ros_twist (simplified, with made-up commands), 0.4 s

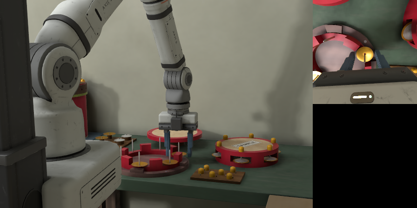R 539 -167 35, 1 0 -100, 4 -100 0, 54. Base. Camera -736 -436 397, 95 25 -16, 25 -97 -2

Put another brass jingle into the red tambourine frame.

twist: {linear: {x: 0.001, y: 0.003, z: 0.054}, angular: {x: 0.00, y: 0.00, z: 0.00}}
gripper: {position: 0.054}
cmd_vel: {linear: {x: 0.000, y: 0.000}, angular: {z: 0.000}}
